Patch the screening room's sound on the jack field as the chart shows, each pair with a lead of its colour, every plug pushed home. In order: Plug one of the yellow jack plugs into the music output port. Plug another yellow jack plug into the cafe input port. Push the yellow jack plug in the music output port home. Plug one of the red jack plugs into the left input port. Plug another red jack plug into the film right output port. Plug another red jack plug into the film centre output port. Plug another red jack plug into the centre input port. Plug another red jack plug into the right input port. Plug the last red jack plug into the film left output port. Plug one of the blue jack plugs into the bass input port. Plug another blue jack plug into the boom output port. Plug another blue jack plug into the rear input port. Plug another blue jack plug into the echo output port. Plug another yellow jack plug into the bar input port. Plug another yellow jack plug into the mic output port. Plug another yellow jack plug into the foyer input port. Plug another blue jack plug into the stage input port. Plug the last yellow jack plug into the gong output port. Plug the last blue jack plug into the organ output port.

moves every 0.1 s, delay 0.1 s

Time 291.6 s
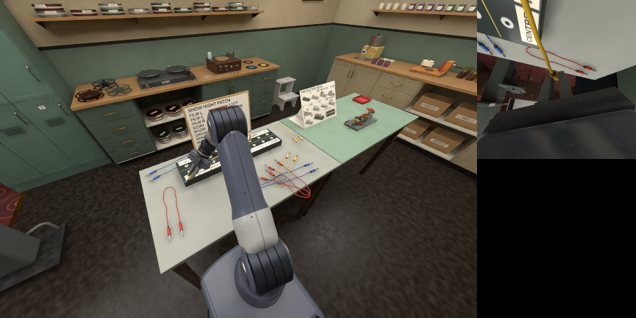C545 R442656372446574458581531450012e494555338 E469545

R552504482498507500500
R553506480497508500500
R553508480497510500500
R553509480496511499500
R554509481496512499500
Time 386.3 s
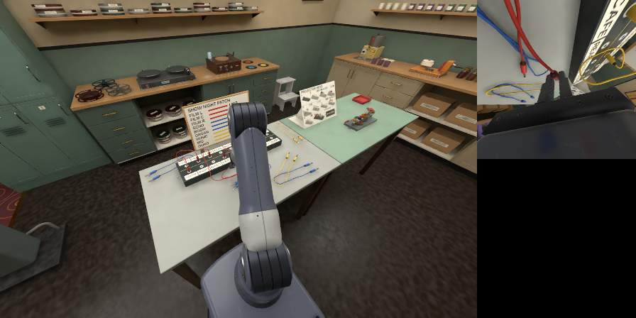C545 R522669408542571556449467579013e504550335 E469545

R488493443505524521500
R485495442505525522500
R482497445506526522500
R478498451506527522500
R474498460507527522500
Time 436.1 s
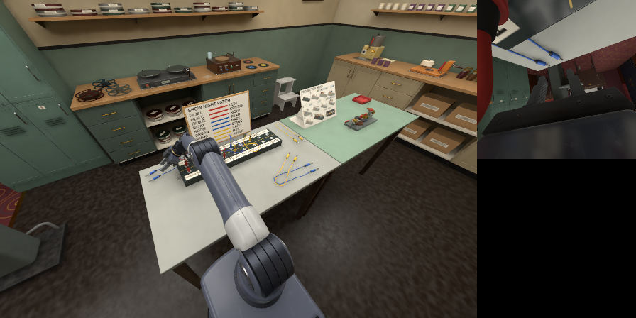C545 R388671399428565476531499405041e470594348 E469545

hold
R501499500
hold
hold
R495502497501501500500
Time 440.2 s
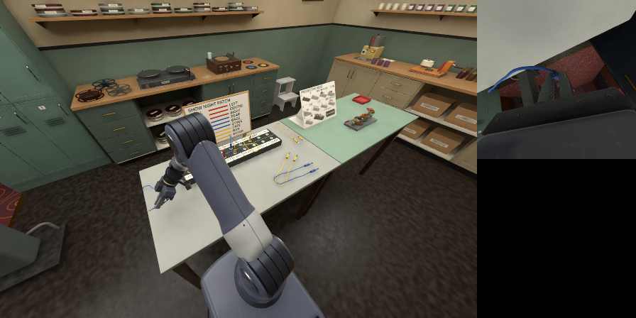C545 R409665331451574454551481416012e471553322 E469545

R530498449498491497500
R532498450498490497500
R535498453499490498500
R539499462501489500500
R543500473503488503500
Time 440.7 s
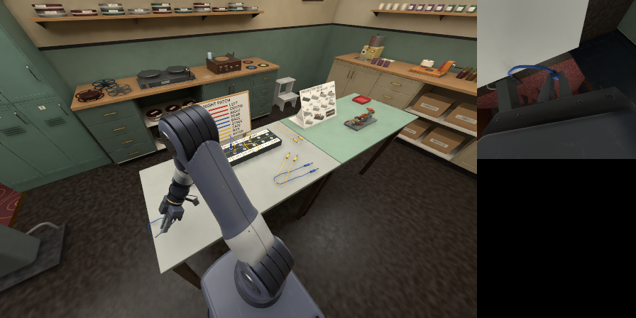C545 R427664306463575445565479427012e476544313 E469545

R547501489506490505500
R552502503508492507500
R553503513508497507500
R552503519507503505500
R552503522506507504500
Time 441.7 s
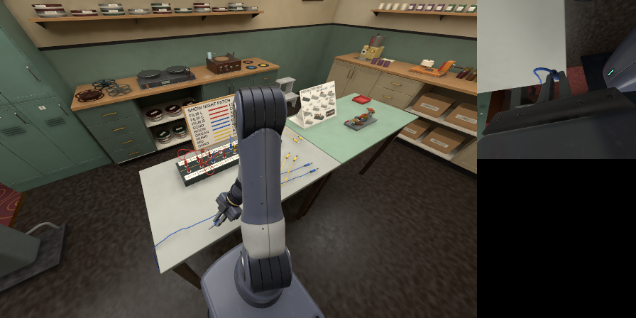C545 R480667321445578472556510418012e514538320 E469545

R550503528511512500500
R552504530513510499500
R553504530514508497500
R553503530515505495500
R553503531516502493500
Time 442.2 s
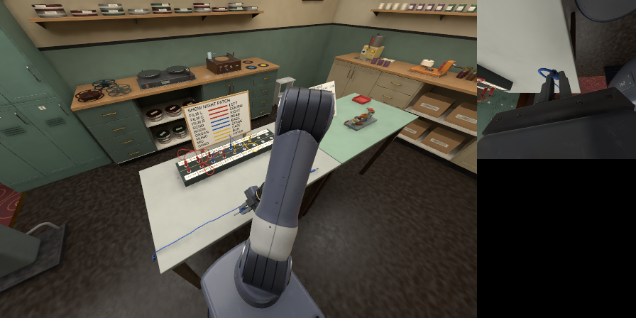C545 R507668336444583500543529414012e533538317 E469545

R553503531516499492500
R554503532517495490500
R553502531518490488500
R548502532518485486500
R540501534518481485500
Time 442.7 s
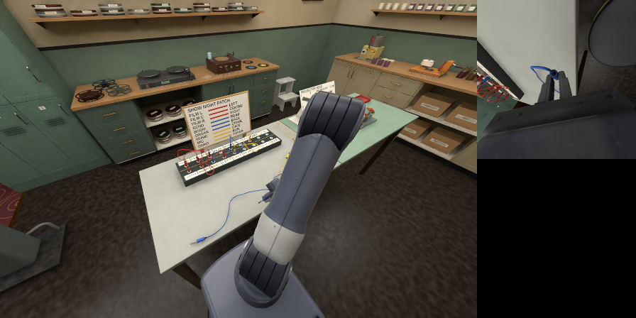C545 R535670353458588521561545435012e543539315 E469545

R529499540517479485500
R518497546515478486500
R506495553515477486500
R496494556514477488500
R489494557513478489500
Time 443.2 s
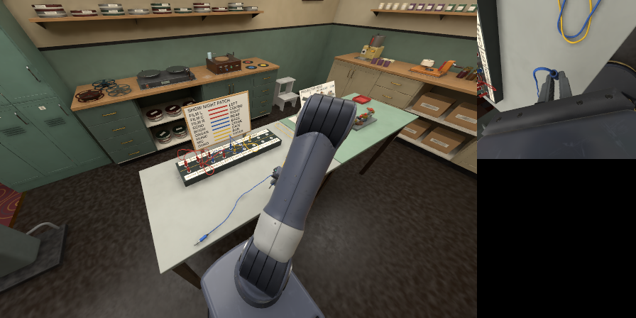C545 R543669378469590531590538480012e542543322 E469545

R484494556513479489500
R481492554513479490500
R481490552513481491500
R479486552513483492500
R476484549512486493500
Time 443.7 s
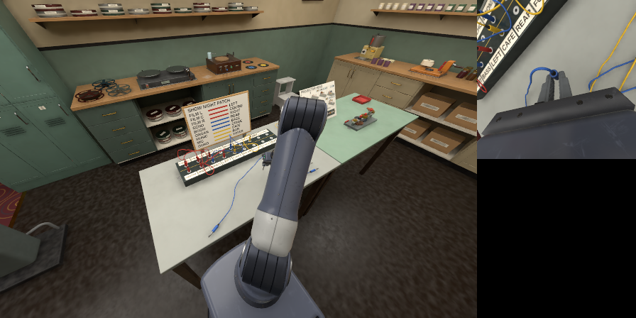C545 R535665405472587540596522520012e536547330 E469545

R473485548511488495500
R471489547510490496500
R470494547509491497500
R468498547509491497500
R470503543508492498500
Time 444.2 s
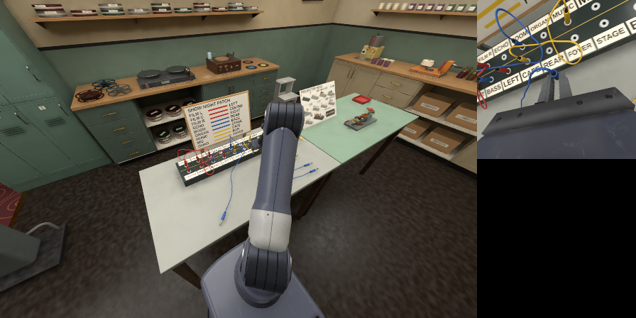C545 R518660434470581550589506545012e526557341 E469545

R473507538507493499500
R480509528506495499500
R488509516
R495506506502500500500
hold
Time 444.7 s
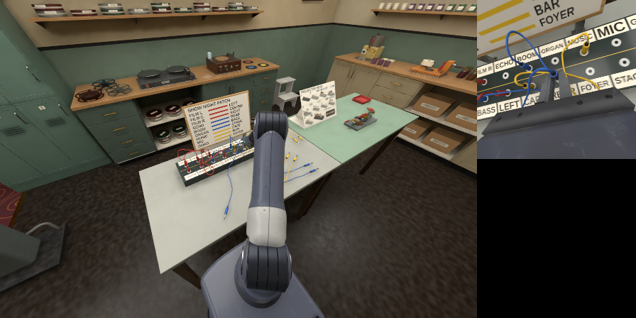C545 R509665448467577554586500552012e523566349 E469545

R500500499
hold
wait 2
R500501498
R501503498500500501500
R501504499
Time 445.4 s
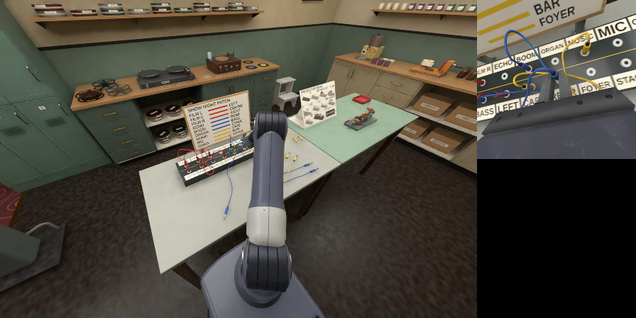C545 R509666447467577554586501551012e523567349 E469545

R500504499
R500504499
R500505499
R500507499
R500506500
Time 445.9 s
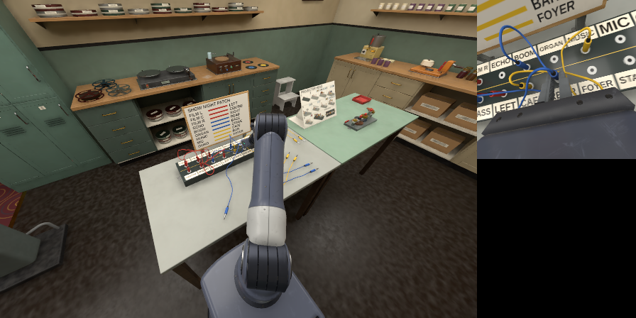C545 R509669447467577554586501552012e523569350 E469545

R500504500
R500506500
R500507500
R500508500
R500507499
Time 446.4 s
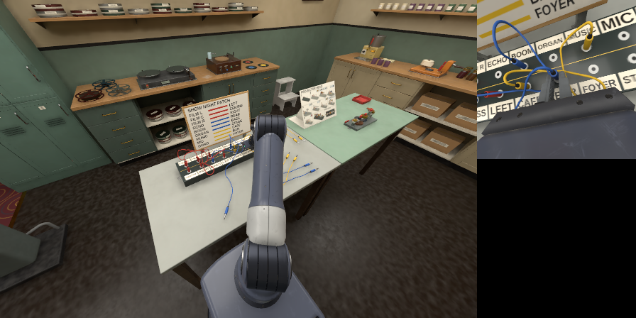C545 R509671448466577555586501552012e523570352 E469545

R500509499
R500511500
R500512500
R500514500498500499500
R500516500
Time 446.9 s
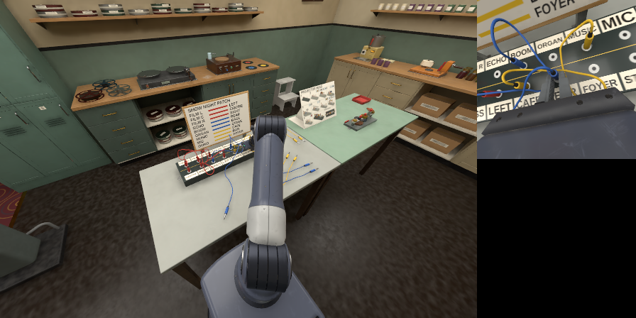C545 R509673448466576555586501552012e523572353 E469545

R500513500
R500512500
R500512500
R500510500
R500508500
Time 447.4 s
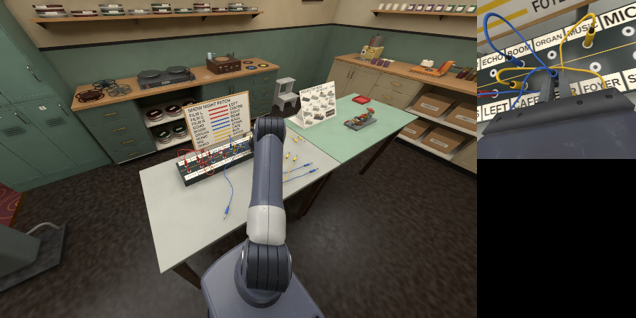C545 R509674448466576555585501552012e523573353 E469545

R500506500
R500503500
R500501500
R500499500
hold
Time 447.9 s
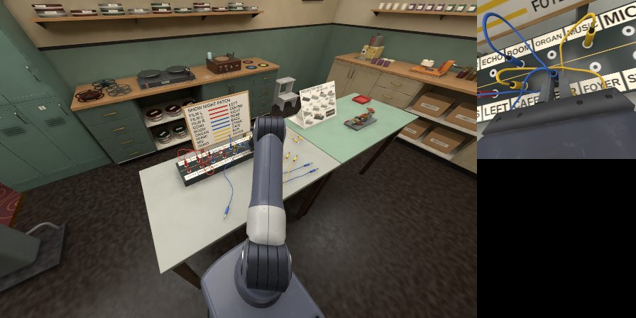C545 R509674447467577554586501552012e523572352 E469545

hold
R500499500500500500514
hold
hold
hold
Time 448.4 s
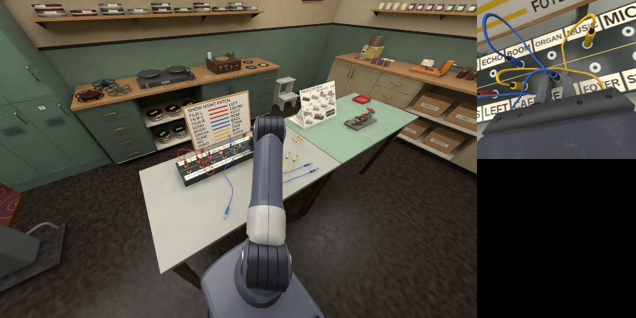C545 R509674448467577554586501552026e523572352 E469545

R501497498
R502493495
R505484491
R509473486
R511462481500500501500
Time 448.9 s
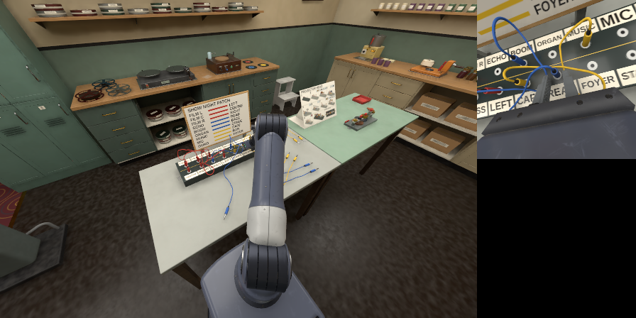C545 R511669445467577554586501552026e524569350 E469545

R511456476499500502500
R507454472496501504503
R499455468491503507500
R490461462485505510500
R484469455480506512500
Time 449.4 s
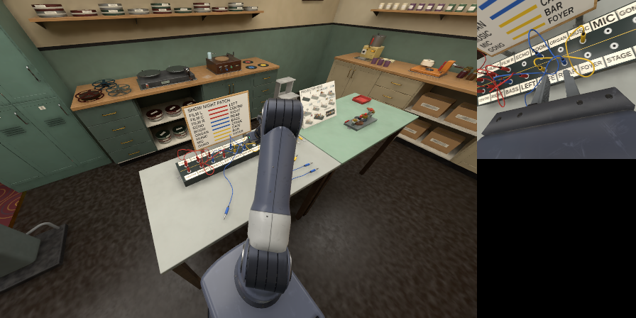C545 R512644428461580546587516546029e525548333 E469545

R480479449476506511500
R478487445473505509500
R477495442471505507500
R477503441469505504500
R478510442468505501500
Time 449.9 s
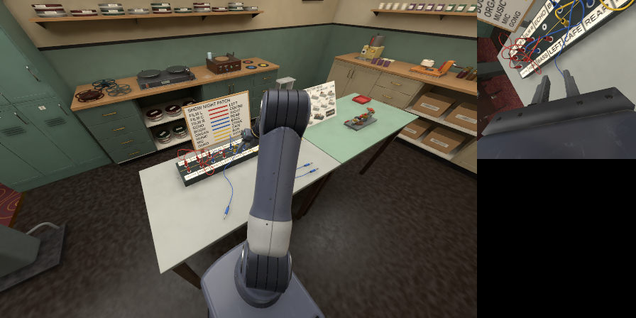C545 R501638399452587510587546520029e522540323 E469545

R479517442466505499500
R481523445465504496500
R483527449464503493500
R486531453464502491500
R488536458465501488500
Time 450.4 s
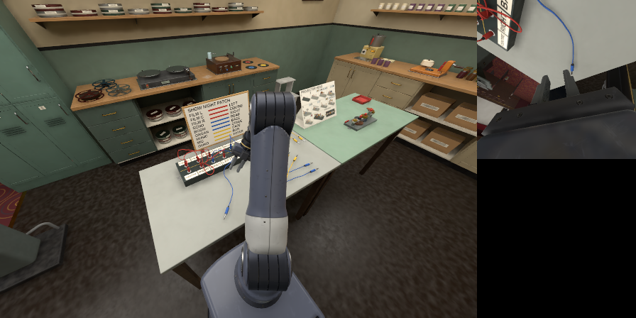C545 R492651370459580457591538484029e516546333 E469545

R491539465467500486500
R493540471469499485500
R496537479475499486500
R498528486483499489500
R500517492491500493500
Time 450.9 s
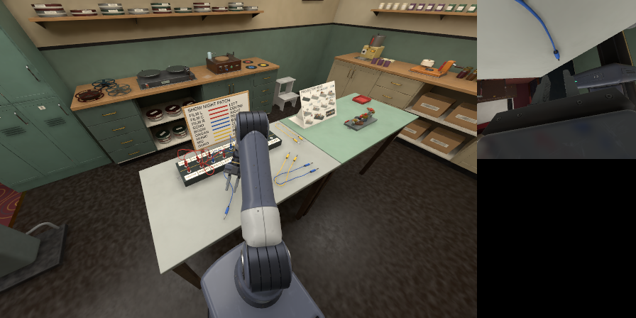C545 R488670357477557421597503474029e508569351 E469545

R500508496496500497500
hold
R500500499
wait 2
R499501493500500500497
R497504485
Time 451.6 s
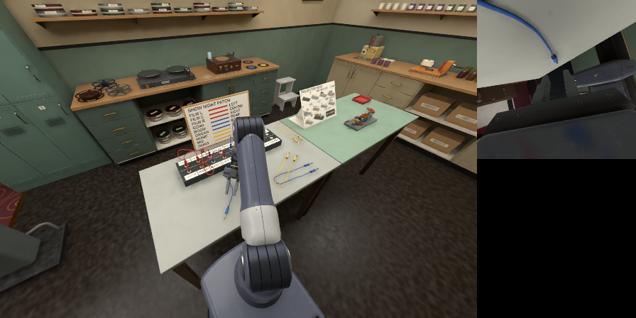C545 R488672356479555419597499474029e507572352 E469545

R494508478501501501500
R493513473
R494518474500501500500
R495522478
R496520485
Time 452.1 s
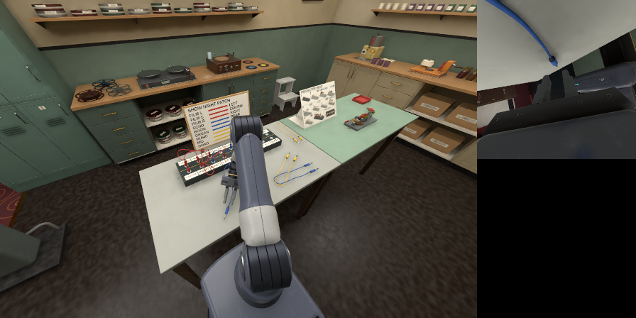C545 R485679344477555420596500473026e504572352 E469545

R498516491
R500510496
R500505499
hold
hold
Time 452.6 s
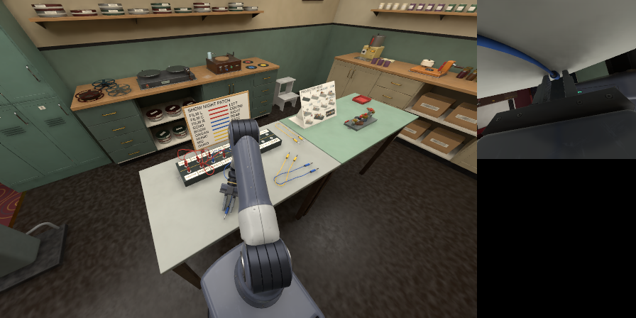C545 R484686340477555420596500473026e503576354 E469545

R501499499500500500474
hold
hold
hold
hold
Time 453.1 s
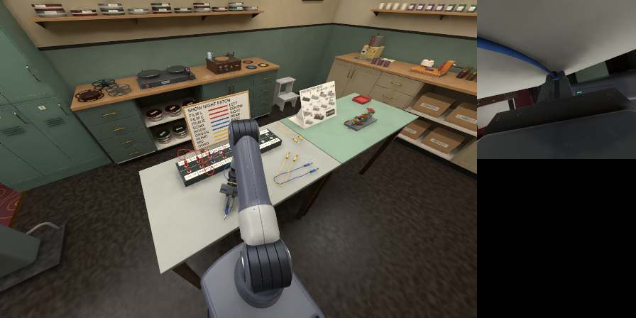C545 R484686340477555420596500473012e503576354 E469545

hold
R501493501
R501485503501500500500
R502473507504500501500
R501463510508499502500
R500456514515497504500
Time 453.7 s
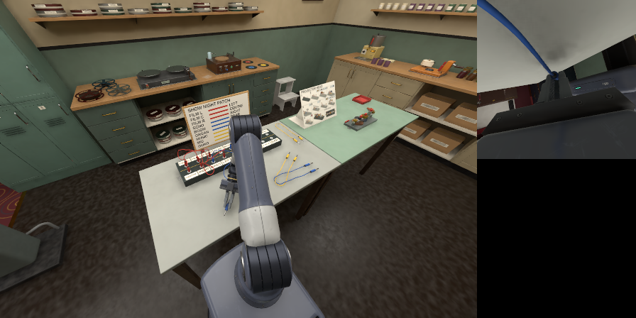C545 R484675344477560423596503473012e504565348 E469545

R498454518521495506500
R497454524526494507500
R496457530529494507500
R494460537530493507500
R493464543529493506500
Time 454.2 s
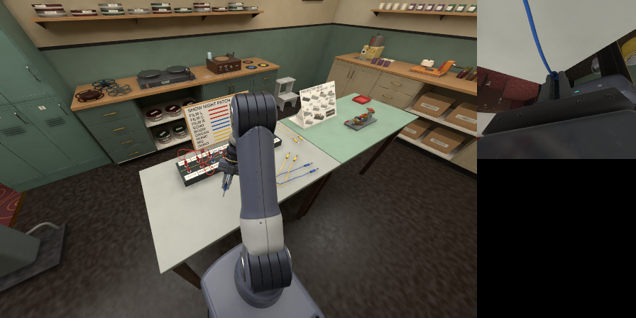C545 R482651359474587458597524491012e507541324 E469545

R493468548528492505500
R492471551527492504500
R492476554526492503500
R492480556525492502500
R491484558523492501500
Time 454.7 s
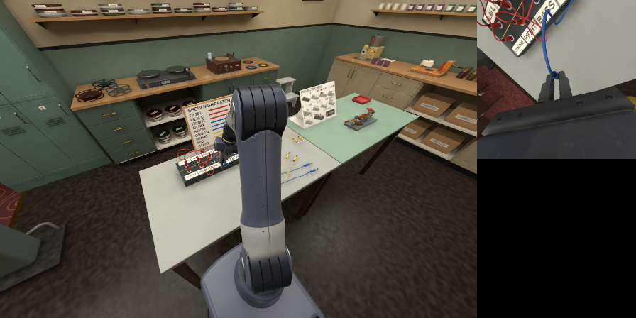C545 R478637388471596500594528520012e508536317 E469545

R491488559522493500500
R491494559521493499500
R491498558521492499500
R491504557520492498500
R492509555519492497500
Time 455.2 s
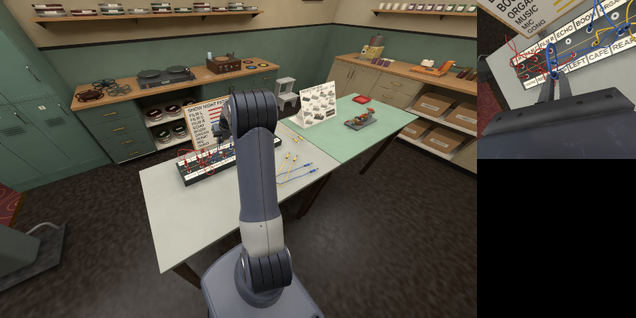C545 R473634420470590532589514543012e505543327 E469545

R493518549516493496500
R494526540513495497500
R496534526508497498500
R498539513
R500541504501500500500
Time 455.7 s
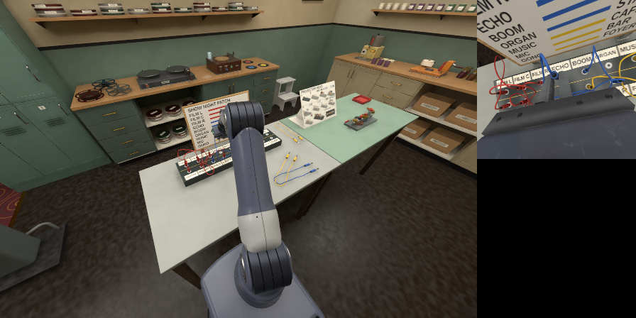C545 R470649439471584546585501552012e502556340 E469545

R501540500
R501531499
R501522498
R501512498
R500505499
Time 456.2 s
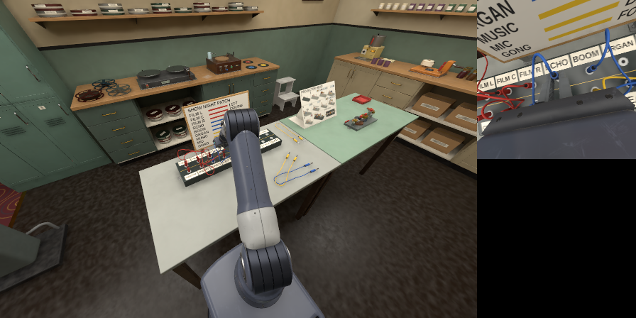C545 R470664439471584546585501552012e501563345 E469545

hold
hold
hold
R501500499
R501502499501500500500
R500503499
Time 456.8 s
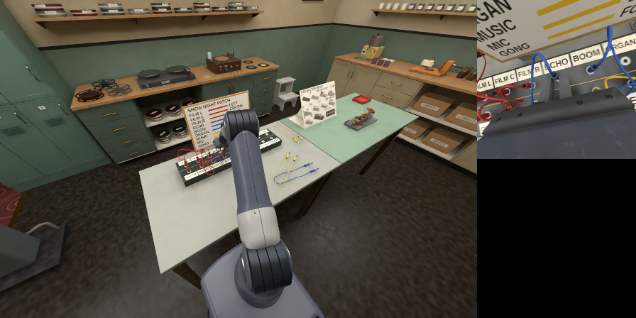C545 R470665439471584547585500552012e501563346 E469545

R500504499
R501505499
R501505499
R500506499
R500506500
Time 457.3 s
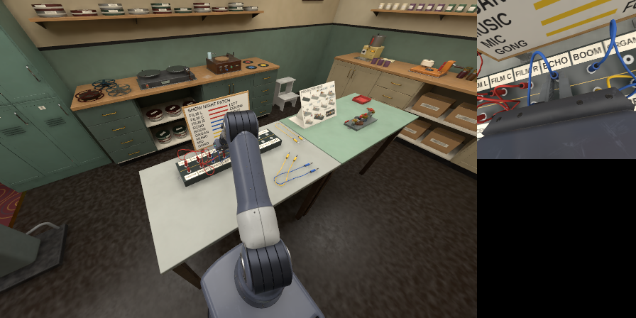C545 R470668439471584547585500552012e500565347 E469545

R500504500
R500505500
R500506500
R500508500
R500507500
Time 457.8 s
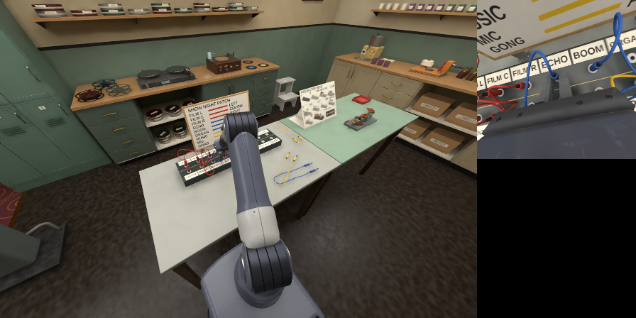C545 R470671439471583547585500552012e500566348 E469545

R500508500
R500510500
R500511500
R500513500
R500514500
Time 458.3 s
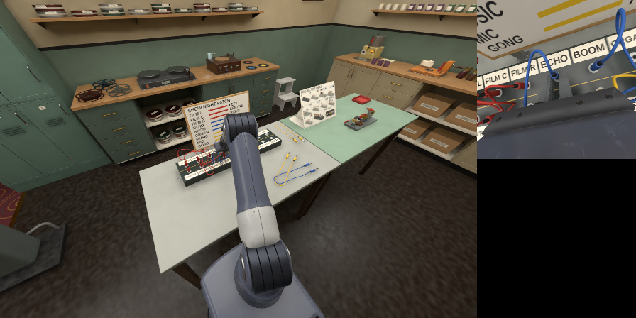C545 R470672439471583548585500552013e500568349 E469545

R500513500
R500513500
R500514500
hold
R500511500
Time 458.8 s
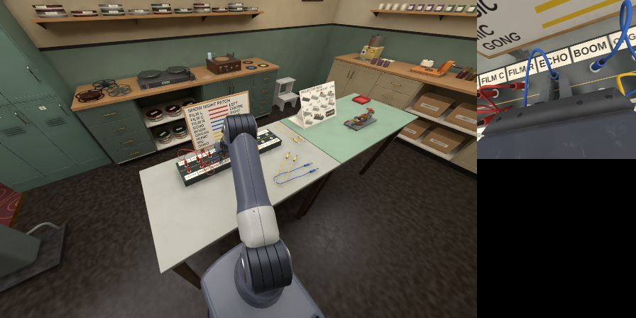C545 R470674439471582548585500552012e500568350 E469545

R500509500
R500506500
R500504500
R500501500
R500499500
R500498500
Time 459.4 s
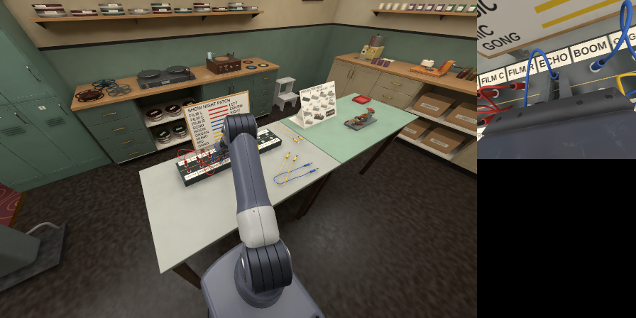C545 R470674439471583547585500552012e500568349 E469545

hold
hold
R500498500500500500513
hold
hold
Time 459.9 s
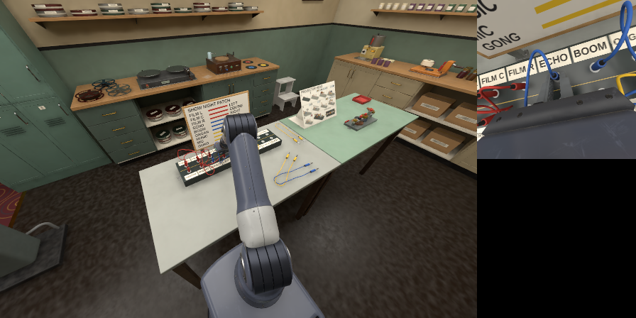C545 R470673439471583547585500552024e500568349 E469545

hold
R501498498
R502493496
R504484493
R508472488
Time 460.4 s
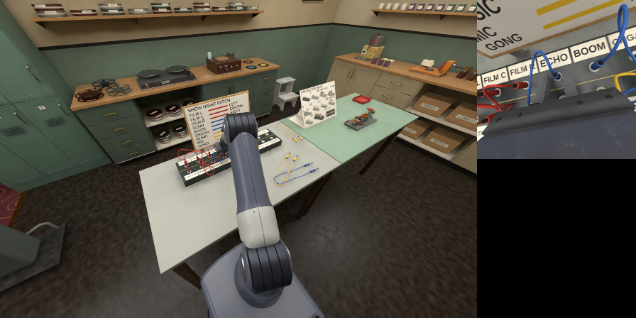C545 R470670437471583547585500552025e501565347 E469545

R511462483
R514457478
R517458473
R523462467
R526469463
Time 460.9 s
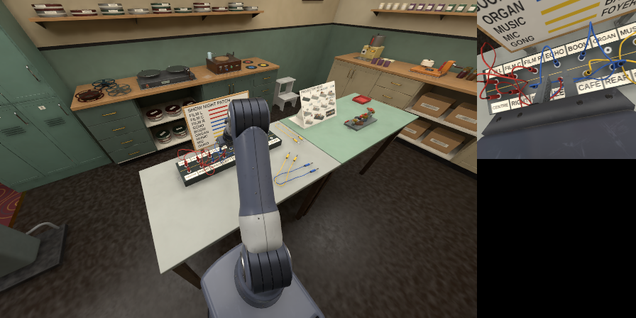C545 R479649425471583547585500552025e507546332 E469545

R528472460
R529474459
R529475459
R524479465
R518485474
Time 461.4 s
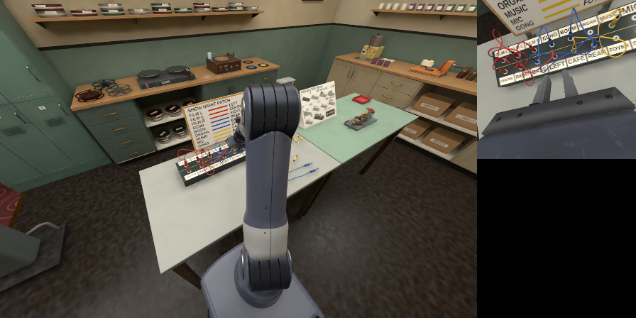C545 R493635404471583548585500552025e514532310 E469545

R511492485
R504497493
R501499498
hold
hold
hold
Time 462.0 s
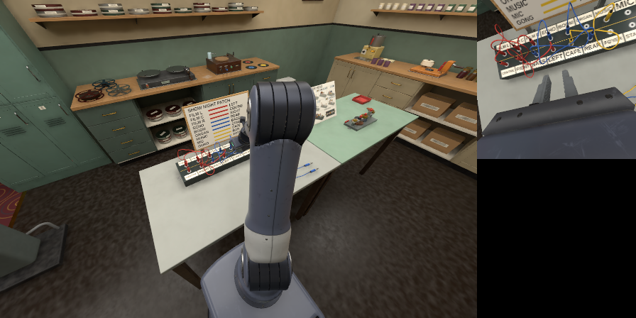C545 R496633400471583547585500552025e515530306 E469545

hold
hold
R500500501
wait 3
B500499500
B500494500
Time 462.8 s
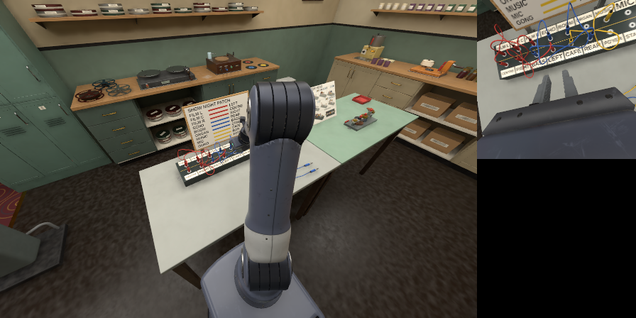C545 R496633400471583547585500552025e515531306 E469545

B500487500
R502500500 B500479500
B500471500
B500464500
B500458500
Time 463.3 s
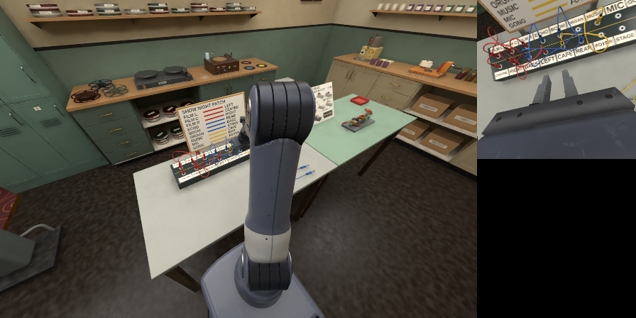C545 R496633400471583547585500552025e515530307 E469545

B500452500
B500446500
B501441499
B501437499
B500435500
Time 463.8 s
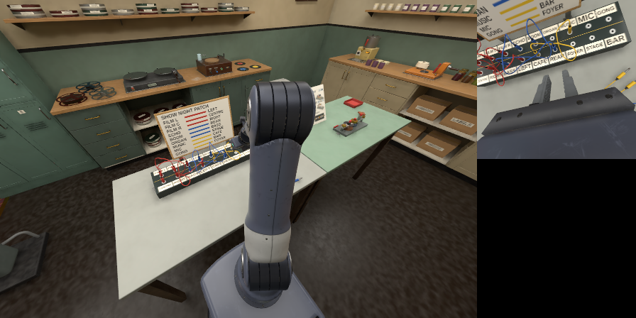C545 R496633400471583547585500552025e512531305 E469545

B500432500
B500429500
B500427500
B500430500
B500431500
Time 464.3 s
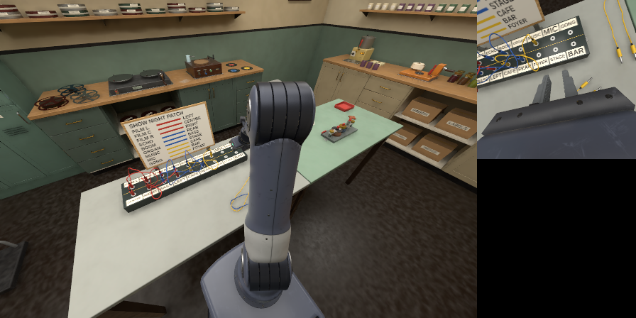C545 R496633400471583547585500552025e511531304 E469545

B500433499
B500436499
B501439500
B501443500
B500447500
